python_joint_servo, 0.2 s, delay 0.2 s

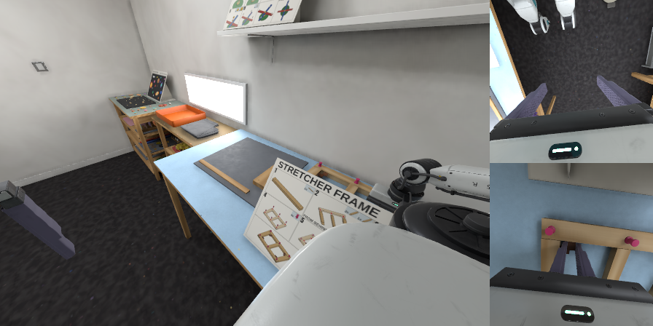R joints 81 140 -108 110 -91 65 -118, 48 -612 830, 0 0 -100, 100 -5 0, 21. L joints 111 31 -87 98 -70 101 -110, 426 113 1087, 0 0 -100, 0 100 0, 128. Torso joints 359. Base. Head -45 35. Camera 133 -62 1345, 58 -58 -57, -71 -71 0
right.servo_j([1.406, 2.448, -1.879, 1.921, -1.592, 1.142, -2.059])
right.gripper.move(0.021)
left.servo_j([1.938, 0.538, -1.518, 1.718, -1.220, 1.756, -1.919])
left.gripper.move(0.128)
torso.move(0.359)
base.move(0.000, 0.000, 0.000)
head.move(-0.784, 0.611)

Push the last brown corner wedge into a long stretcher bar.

right.servo_j([1.407, 2.450, -1.878, 1.922, -1.591, 1.142, -2.060])
right.gripper.move(0.036)
head.move(-0.783, 0.611)
